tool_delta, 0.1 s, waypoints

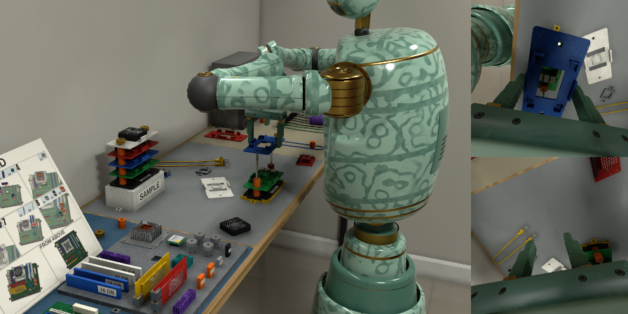R 80 537 1837, -14 99 7, 88 16 -44, 47. L 89 541 1625, -1 100 0, -93 -1 38, 75. Base. Camera 698, 0 34 94, 100 -1 0

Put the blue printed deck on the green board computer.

R500499500500500500500 L500500504500501501495 B500500500
